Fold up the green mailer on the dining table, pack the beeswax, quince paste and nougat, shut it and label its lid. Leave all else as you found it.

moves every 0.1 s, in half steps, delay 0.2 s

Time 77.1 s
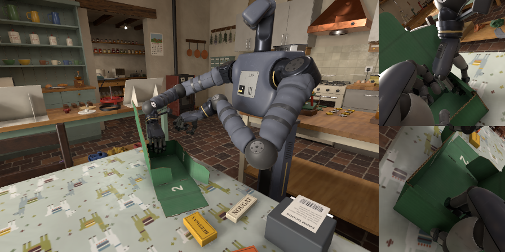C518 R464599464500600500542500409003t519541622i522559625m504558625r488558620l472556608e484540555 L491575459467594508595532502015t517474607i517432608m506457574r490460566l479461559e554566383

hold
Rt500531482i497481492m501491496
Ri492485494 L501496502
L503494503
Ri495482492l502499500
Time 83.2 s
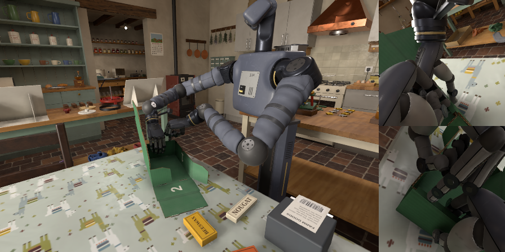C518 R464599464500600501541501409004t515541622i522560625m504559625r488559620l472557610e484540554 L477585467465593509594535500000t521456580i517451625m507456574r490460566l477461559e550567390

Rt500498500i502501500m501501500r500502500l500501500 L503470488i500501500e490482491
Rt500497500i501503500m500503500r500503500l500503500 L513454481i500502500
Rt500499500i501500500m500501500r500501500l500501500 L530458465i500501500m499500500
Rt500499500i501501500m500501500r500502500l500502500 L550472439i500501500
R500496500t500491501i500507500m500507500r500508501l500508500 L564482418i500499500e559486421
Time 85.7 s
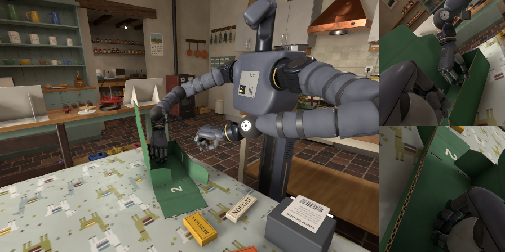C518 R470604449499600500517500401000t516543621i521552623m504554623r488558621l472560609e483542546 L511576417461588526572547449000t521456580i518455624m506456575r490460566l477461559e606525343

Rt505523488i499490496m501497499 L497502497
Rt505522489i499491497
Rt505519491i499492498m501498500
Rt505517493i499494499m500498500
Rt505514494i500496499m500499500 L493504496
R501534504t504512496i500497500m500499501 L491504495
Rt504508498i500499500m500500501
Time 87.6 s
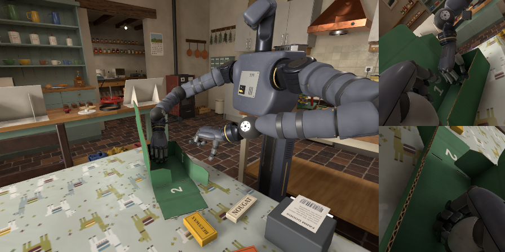C518 R470604448499600499517499401000t513545621i521550622m504553623r488557621l472560609e483543546 L510577416461588526572547450065t516507624i515398625m506456575r490460566l478461559e606525343

Rt503506498i500499501m500500501
R500536508t504515494i500495499m500498500 L494502500
R498536514 L492502506
R496536522t504514495i499496499m500499500 L491502512
R496536524t503511496i499497499 L491502512
R496536524t503506498i499498500m500500501 L494502509
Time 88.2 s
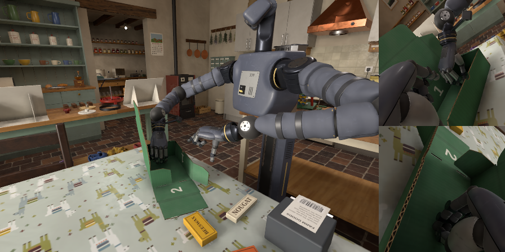C518 R470604447499600499517499401000t513545621i522551623m504552623r488557621l472560609e483543546 L510577417461588526572547450072t515512623i515395624m506456575r490460566l478461559e605525343

Rt502490503i500505502m500505502
Ri499506503
Rm500506502
Rt501492503i499506503m499506503 L494502500
Rt501493503i500506503
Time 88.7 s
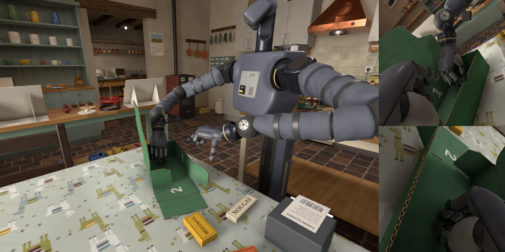C518 R469604449500600498517498402000t514543622i521554624m504554624r488557621l472560609e484543548 L509577419461588526572547450072t515512623i515395624m506456575r490460566l478461559e604527344

R494504498500500500500t501492503i500507503
hold
Rt500493502 L496502499
Rt499498501m501500500
Ri500502500
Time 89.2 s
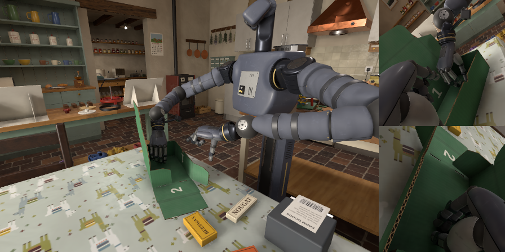C518 R469603448501600497517497402008t516536625i521559627m503559626r488557621l472560609e484543548 L509577419461588526573547450072t515512623i515395624m506456575r490460566l478461559e604527344

R501510504t498498500i500501499m500498499
R503526513504498499500i501500499m500498499 L500500500
R504544522506498500500t498498500i500498499m500498499 L502498501
R504548522506498500500i500497499
Ri500496500
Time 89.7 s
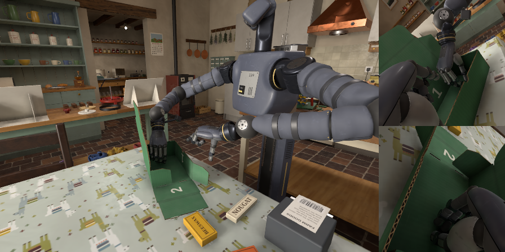C518 R469604449500600498517498402007t516537624i521560626m504558626r488557621l472560609e484543548 L509577419461588526573547450072t515512623i515395624m506456575r490460566l478461559e604527344

R503548519t498496501i501495499 L494504500
Ri501494499
Rt498496501i501494499 Lt500495501i500503501
Ri501493499 L493506486t500489503i500509503m500500499r500500499l501499500
Rt497495501i501492498 L491510473502502499500t500496501i500502501r501500500
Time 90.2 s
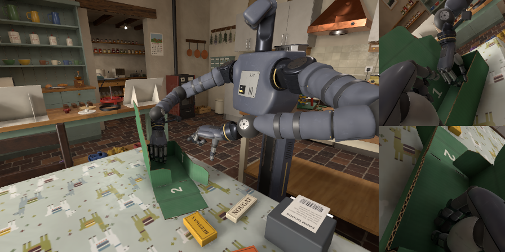C518 R469604449500600497517497402006t516538624i520561626m504557625r488557621l472560609e484543548 L510576419461588526572547450072t515512623i515395624m506456575r490460566l478461559e605527344

Ri501492498 L490514477t500495500i500504500r501500500
Ri501491498 L492514490t500496499i500505499r500500501
Ri500492497 L496518499t501497500i500505501r499500500
Ri500492497 L496520501t500484502i500517502m500500498r499500497l500500498
L494524500t500495500i500505500m500501500r500500499l500501500
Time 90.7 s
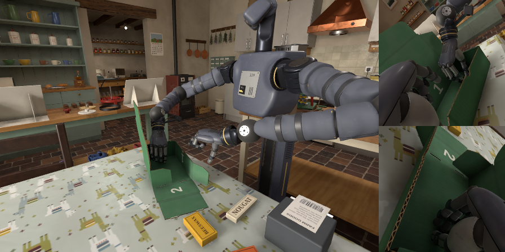C518 R469604449500600497517497402006t515537624i522559626m504557625r488557621l472560609e484543548 L509579415462588528572547450059t515503625i515403625m506456574r491460566l479461559e604524343

Rt498492503i499499500 L494528500t500494496i500507492
Rt499490503i500504501 L494534498t500496489i500502488m500500501r500500502l500500501
Ri500505502 L494538498t500493485i500502491r500500501
Rt499488504m500499501 L494536498t500499494i500502492
Rt500487504i500504502 L495532496t500497494i500503495
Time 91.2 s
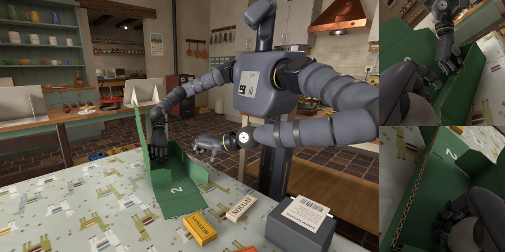C518 R469604450499600498518499402000t514541623i521553624m504558625r488557621l472560609e484543549 L509585415461588528572547449041t515492622i515416620m506457574r490460566l479461559e604528344

Rt500486504i500505502 L491522489t500493498i500509496m500500499r500500498l501500499
Ri499505502m500499501 L485512477t500498496i500501498m500500501r500499500l501500500
Rt500484503i499506501 L473506462t500496499i500503500m500500499r500500499
Ri500507501 L459502452t500494499i501506499m500500497r500500498l500500498
Rt501483503 L446500454t500502499i500498499m500500501r500500501l500500501
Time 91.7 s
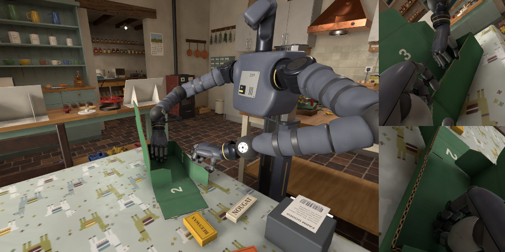C518 R469604450499600498518499402000t514541623i521554625m504557625r488557621l472560609e484543548 L508591413461588528572547449029t515484611i515423611m506456574r490460565l479461559e603530344

Rt501483504i501506502 L435500464m500500501r500500501l500500501
Rt501483504 L429500481t499507499m500500502
Rt501482504i500506502 L426500497
Rm499501501 L429502516t499502499
Rt502481504 L434502530
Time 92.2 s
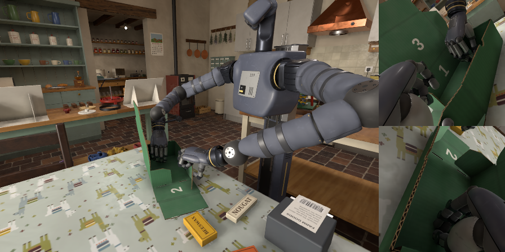C518 R469604450499600498518499402001t514540624i521556625m504556625r488557621l472560609e484543548 L495591403461588528572548450033t516487609i515420610m506456574r490460566l479461560e588519343

Rt502480504i501506502 L444502545
L454502554
Rt502479504m500502501 L471504561t500499500
Rt502478504 L486504560
Rm500503501 L501504558t501498501
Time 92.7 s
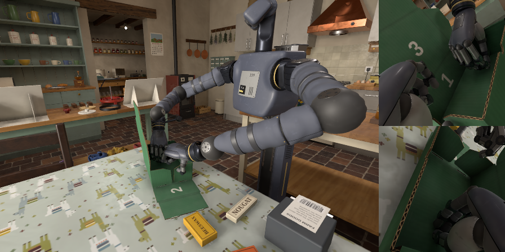C518 R469604450499600498518499402001t514540624i521556625m504556625r488557621l472560609e484543548 L481590413462588528572547449036t515489609i515420610m506456574r490460566l479461560e575525347

Rt502477504i500507502 L509504552
L516504542t501498501
Rt502476503 L518504532
Rt503475503m500503500 L511504520t501499500
L502504509
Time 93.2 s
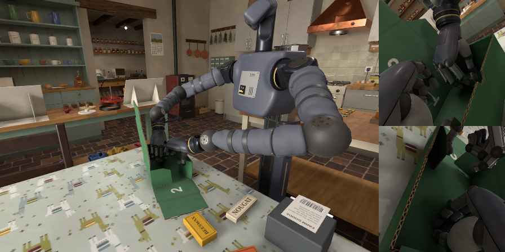C518 R469604450499600498518499402001t515540624i521556625m504556625r488557621l472560609e484543548 L482591427462588527572547449034t515487610i515420610m506456574r490460566l479461560e576541351

Rt503476504
Lt503500500
Ri500509503
Rm501501501 L486504490
Rt504476504i500510503 L476502475
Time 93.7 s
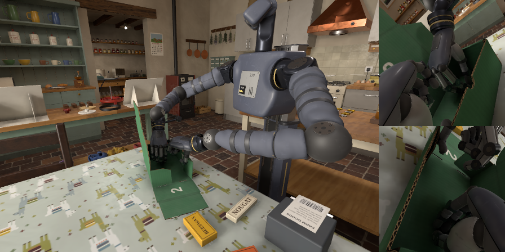C518 R469604449499600498518498402004t515538623i521555625m504558625r488557621l472560609e484543548 L484591430461588528572547449033t514486609i515420610m506456574r490460566l479461560e578543352

Rm500500501 L470502459t502501499
Rm500499501 L473502445
Ri501511503 L484502438t500501500
Rt505476504i501512503 L495502434t499500500
L508504440
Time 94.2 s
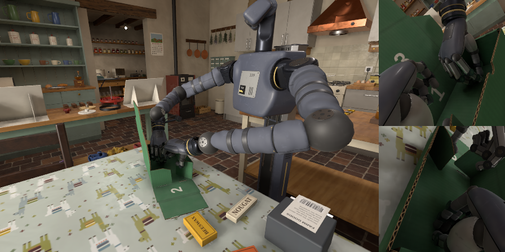C518 R469604449499600498518498402004t514538623i521555625m504558625r488557621l472560609e484543548 L480590420461588528572547449034t517487609i515420610m506456574r490460566l479461560e575536350

Rt505477504m499499500 L518502449t499500500
Ri501513502 L513496460
L501488465499500498500
L502494453489500495500
L512506433479498494500
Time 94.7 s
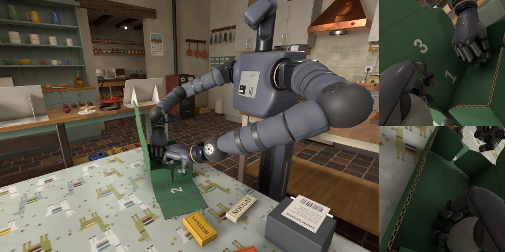C518 R469604449499600498518498402004t515538624i521557625m504557625r488557621l472560609e484543548 L483589407461588528572548450034t516486609i515420610m506456574r490460566l479461560e577521346

L519516422473496493500
Ri500508503 L520520418472496490500
Rt504475504 L520518418472498490500
L520520420471498492500
L517532428473498493500
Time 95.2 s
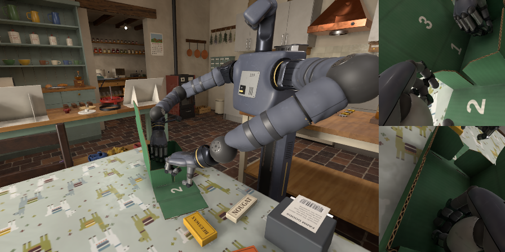C518 R469604449499600498518498402004t515538624i521558625m504557625r488557621l472560609e484543548 L488591387466594508576533443034t516487609i515420610m506456574r490460566l479461560e579507344

Ri500508502 L515546438477498494500
L507552460485498494500
Rt504480503 L500548485
Rt503482502i500505501 L494532498498500499500
Rt502484502
